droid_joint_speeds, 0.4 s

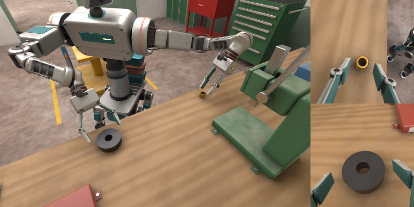R joints 103 -4 -92 76 -131 48 -157, 659 271 909, 42 67 -61, 85 -53 0, 123. L joints -50 51 92 103 -118 132 65, 264 658 913, 34 -41 -85, -77 -64 0, 50. Torso joints 177. Camera 996 585 1441, -71 -21 -68, -27 96 -1

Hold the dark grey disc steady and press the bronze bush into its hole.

[-0.08, -0.09, -0.03, -0.17, 0.03, -0.09, -0.05, 0.17, 0.08, -0.03, -0.13, 0.07, 0.00, -0.10, 0.08, 0.67, 0.000]
